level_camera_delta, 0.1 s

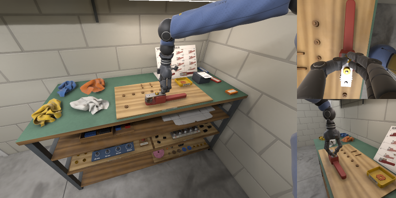R 99 407 644, 0 100 2, 26 2 -96, 0, tips 0 -8 173, 15 11 177, -15 17 177. Camera 511, 0 60 80, 100 0 0

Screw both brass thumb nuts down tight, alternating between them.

R499500500500480500501t500521488i500481490m500477490
